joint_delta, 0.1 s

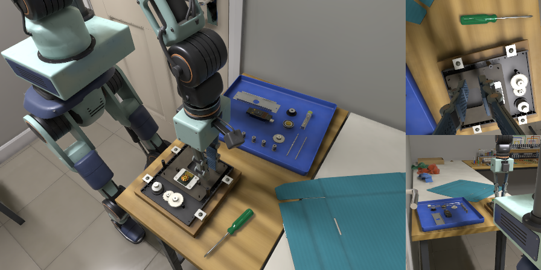R joints 5 37 -2 109 3 34 -7, 499 -58 81, 1 0 -100, -5 -100 0, 22. Torso joints 388. Base. Camera 701 -335 585, -40 52 -75, 84 54 -6

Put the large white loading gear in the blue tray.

R559492499519496491447500 B500500500
